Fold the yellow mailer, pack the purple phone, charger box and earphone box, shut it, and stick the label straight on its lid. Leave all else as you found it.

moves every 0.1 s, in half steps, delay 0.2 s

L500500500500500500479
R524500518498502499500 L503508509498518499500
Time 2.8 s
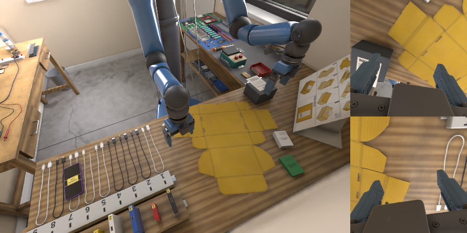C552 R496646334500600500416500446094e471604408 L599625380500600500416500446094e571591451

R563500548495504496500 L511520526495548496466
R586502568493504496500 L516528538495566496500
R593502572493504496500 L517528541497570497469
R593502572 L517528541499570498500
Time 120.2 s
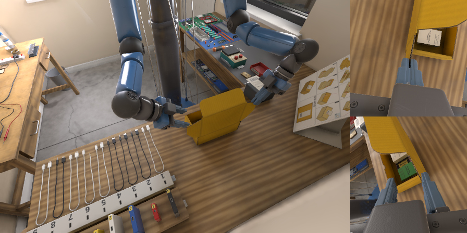C552 R502619337562573527519519404044e453583400 L575630364453587482461499592002e566582446

R515532504482488512500
R524546510493496506500
R528552510
R519534506
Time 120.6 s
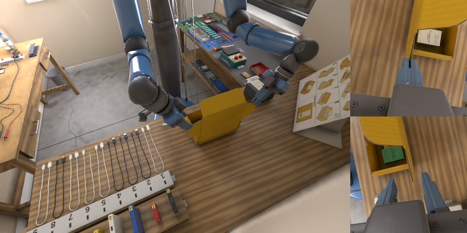C552 R505624337547586518533501406044e456584403 L575630364453587482461499592002e566582446

R506510502
R499500502500500500492
hold
R499498502500500500492
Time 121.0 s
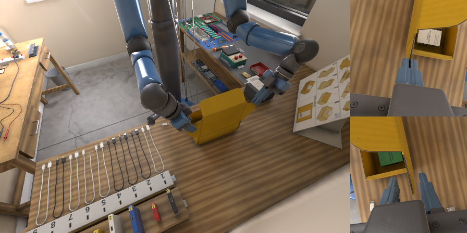C552 R508630338546587518533501406031e457584404 L575630364453587482461499592002e566582446

hold
R500500500500500500492
hold
R500498500500500500494
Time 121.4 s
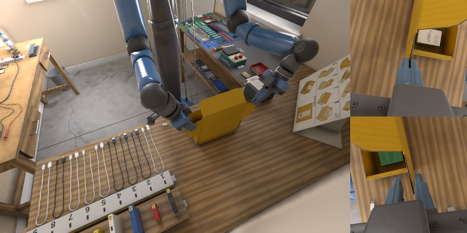C552 R508630338546587518533502406016e457584404 L575630364453587482461499592002e566582446

hold
R499498502500500500497
hold
R500500500500500500497
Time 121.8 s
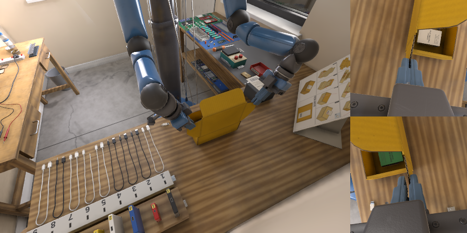C552 R508630338546587518533502406003e457584404 L575630364453587482461499592002e566582446

hold
hold
hold
hold
hold
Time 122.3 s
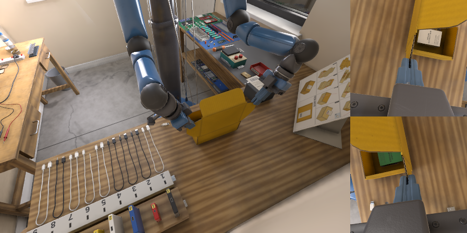C552 R508630338546587518533501406002e457584404 L575630364453587482461499592002e566582446

hold
L501498498
hold
L500498500
hold
R499498502
R498498504500504500500 L499498502500496500500
R495498507500520500500 L493498506500480500500
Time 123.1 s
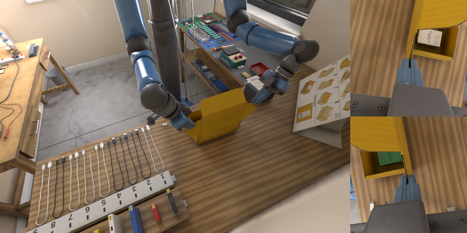C552 R508630338546587517533501406002e457584404 L575630364453587482461499592002e566582445

R493500512500538500500 L487498510498462499500
R492498518498548499500 L485498515498452499500
R493498521496550498500 L483498519498450499500
R497500523496548498500 L484500517498452499500
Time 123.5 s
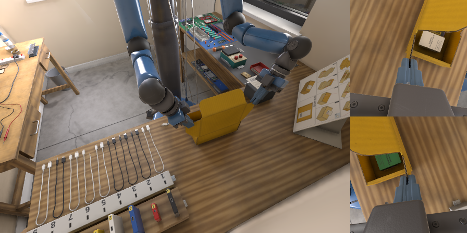C552 R507630340550587505508501400002e454589413 L573630365460587470440500580002e561587454

R501500522498546499500 L485500515498452499500
R504502521497546497500 L485502515496452498500
R506502522495548496500 L483502514494452499500
R505502524495548496500 L481502514494452499500
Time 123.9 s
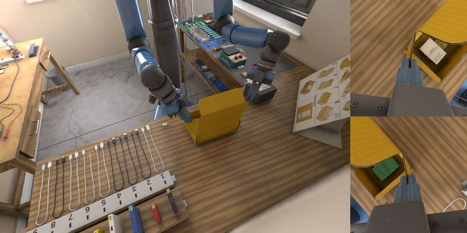C552 R506630345549586484472498404002e451594428 L569630369475586455415502552002e553593468

R505502524496546494500 L479502513494452499500
R508504523494546493500 L478502510493454501500
R510504522494546493500 L478504510490454502500
R511504520493546491500 L479504508490454502500
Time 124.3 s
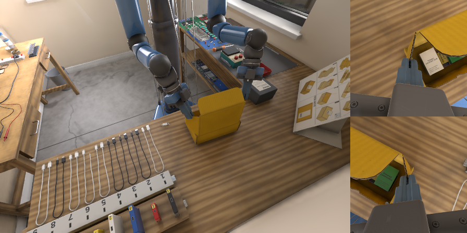C552 R508630350541583463439495421002e447596441 L565631372494583444402504517002e546596480

R511506520494546489500 L478504506490454502500
R513506521492544488500 L478506506488454503500
R514508519492544488500 L478506506485454504500
R512508518491542485500 L478508506483458504500
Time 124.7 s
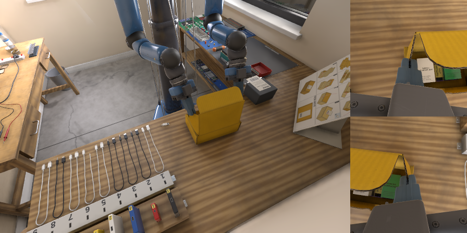C552 R510631354530578445415496448002e443596448 L560632373515577439402503481002e544596488

R507512518487536484500 L482510507480466502500
R499522523475520483500 L486520518469480496500
R489532530464506482500 L489530530460494487500
R487534531461500483500 L488532532459500484500
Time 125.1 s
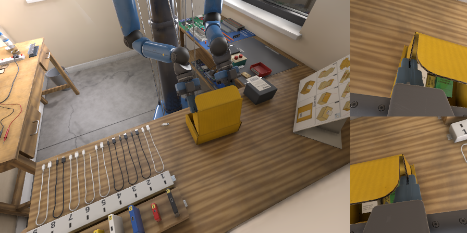C552 R512634358523566428404502472002e438596452 L556635375532566432410498456002e544596495

R486534527465502485500 L491530527464500487500
R489532519467502486500 L494528519466498488500
R493532512471500487516 L496526514470498489500
R494520508481496494500 L498516506481500494500
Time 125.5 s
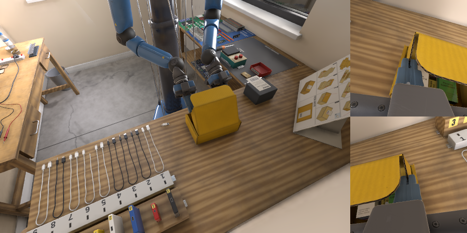C552 R509641364529540413404505471002e429594457 L554641381538539416410495457002e547595505

R492508508491494501500
R488498517498492506500
R481488529499490508497 L499496502
R477486529502492510500
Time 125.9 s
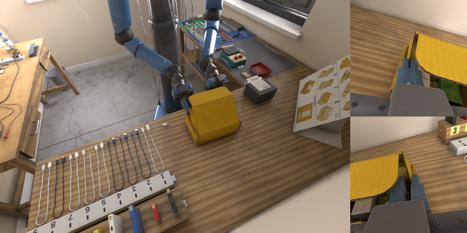C552 R508643367533531411406502466018e426594458 L554644382538532413409494458002e547595505

R474490519510494511500
R468494504519498511496
R462496492524500510504
R467496490524494515500
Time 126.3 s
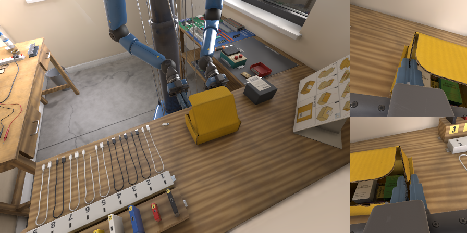C552 R502641371535540415408498461004e420591464 L554644382538532413410494458002e547595505

R473496491521486518522
R482494492514478519500
R486492492507474518500
R489490491505472519520
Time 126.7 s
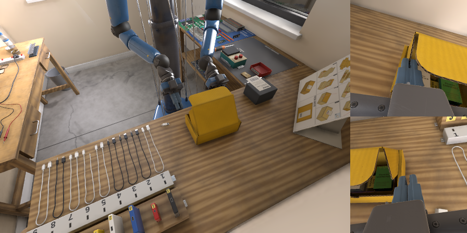C552 R496640369536556426412493452020e423590471 L554644382538532413410494458002e547595505

R491486492504466521500
R491482490505462524513
R492480488504462526500
R495480487506460527507
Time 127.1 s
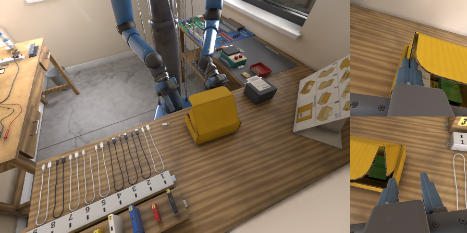C552 R493637367543565438429483432052e430591473 L554644382538532413410494458002e547595505

R498478488506460527500
R500478489506460527500
R506476492508454532500
R514472493508444536500
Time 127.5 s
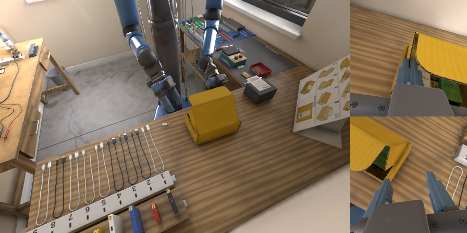C552 R492632364545577454457474414059e437594465 L554644382538532413410494458002e547595505

R526468496509440539500
R538468499510440542500
R543474506509442541500
R549482512510446537500
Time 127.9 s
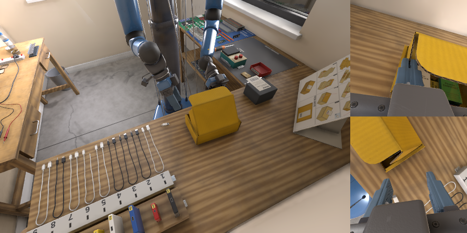C552 R498625363535591478506475403059e445596445 L554644382538532413410494458002e547595505

R570494524509464524500
R592506535507488509500
R592516539505498504500
R579520534506500502500
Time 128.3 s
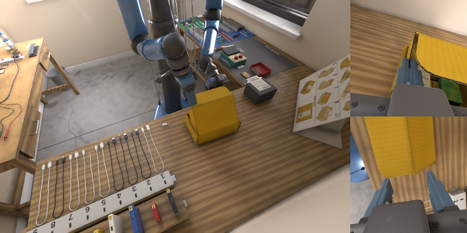C552 R513624368521597492536485408059e455594432 L554644382538532413410494458002e547595505

R560526523506502501500
R539530515506502501500
R518520508
hold
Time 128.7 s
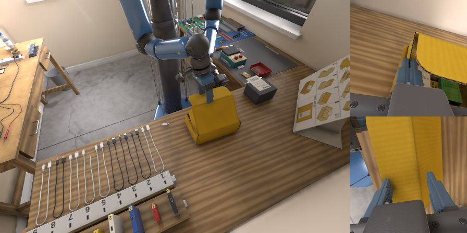C552 R527629374519598496536490407059e461593430 L554644382538532413410494458002e547595505

hold
hold
hold
hold
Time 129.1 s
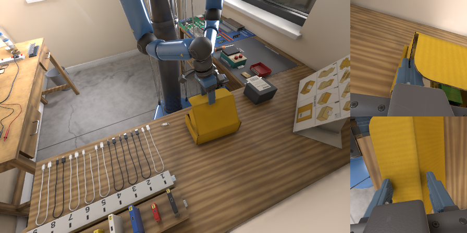C552 R528630374520598497536490407059e461593430 L554644382538532413410494458002e547595505

R499502497
hold
hold
hold
L504498500500506496516
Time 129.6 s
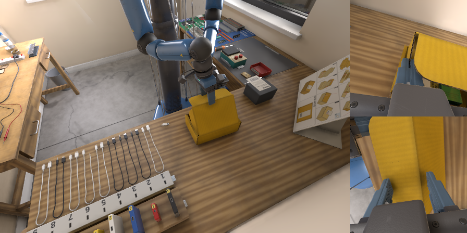C552 R528630374520598497536490407059e461593430 L554644382538532413410494458002e547595505

L506496502501512494500
L502490516499512491500
L498486530501510492509
L500488535507508494500
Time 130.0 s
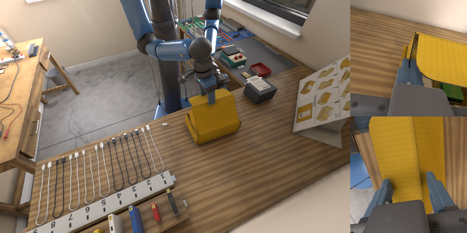C552 R528630374520598497536490407059e461593430 L554643383533531411407498464012e547594509

L506490531512506498500
L516492524518504503500
L525494517523500508492
L529498513525502508496
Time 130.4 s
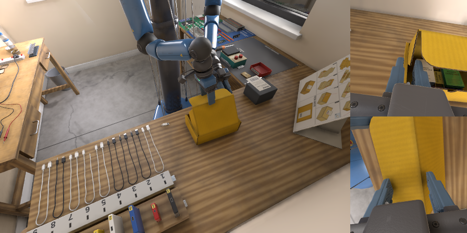C552 R528630374520598497536490407059e461593430 L556641390529539413405502469011e546592517

L528500510524506506500
L521500502520514500497
L517502496517522496500
L518504493516526494500
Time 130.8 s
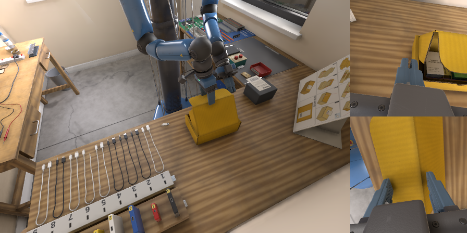C552 R528630374520598497536490407059e461593430 L562641392524555420403504474000e541592517

L521506487517532492500
L525508478517536492500
L529510467519540491500
L533514458523544488500
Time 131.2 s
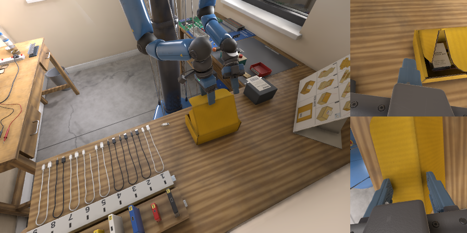C552 R528630374520598497536490407059e461593430 L567642389509564423401511498000e537594509

L533516453524546489500
L530516450524546489500
L526516446524548489500
L521514441528554486500
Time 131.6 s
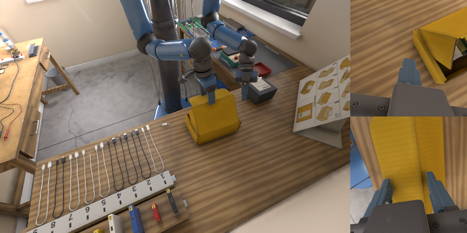C552 R528630374520598497536490407060e461593430 L574645379490576436407516534000e544596488

L519514436530558485500
L516514433530558485500
L513514434530556487500
L506512446528552486500
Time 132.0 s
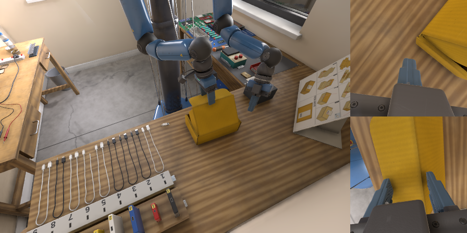C552 R528630374520598497536490407060e461593430 L578649365476589462432513572000e558590459

L498514458523550486500
L474518469517536490500
L444524474508518492500
L414532472500506496500
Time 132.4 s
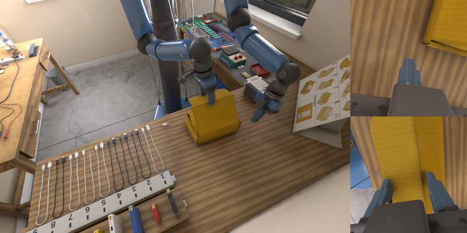C552 R528630374519598497536490407060e461593430 L577652355475596487463503593000e564575434

L396532468496500498500
L392528469496498498500
L393526471496498498500
L415518479
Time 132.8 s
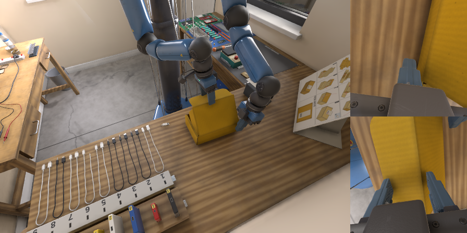C552 R528630374520598497536490407059e461593430 L555659348477597487466504594000e555572428

L447510497
R503510499500502500500 L475502502499500502500
R508528497500504500500 L491500505
R509540493500504500500 L499500502
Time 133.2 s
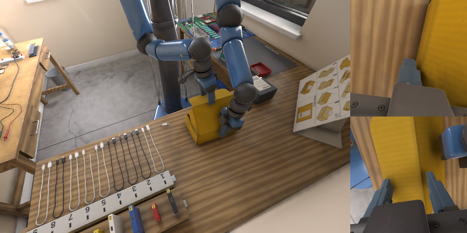C552 R528631373520598497535490407059e461593430 L542662346478596486465506594000e549570426

R507544488502502501500
R504544485500500500500
R504544485493500497500
R503546493482500492500
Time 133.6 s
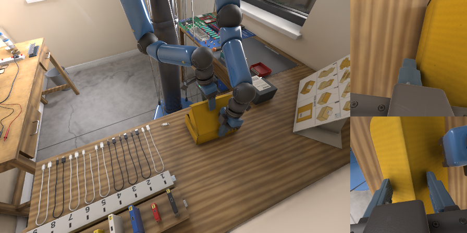C552 R529640371519598497534491406060e462593429 L542662346477596486465506594000e549570426

R500546500470500489507
R497538507473500491500
R494528513489500495514
R494518515
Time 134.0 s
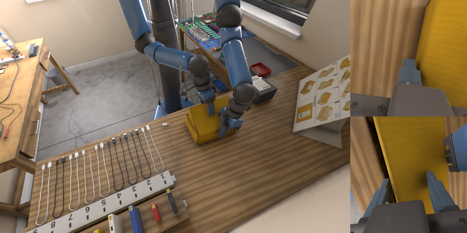C552 R529649371525595481533473409063e456595436 L542662346477596486465506594000e549570426

R496510515502500501506
R495506517504500502500
R496504515504500502507
R494504515504500502500
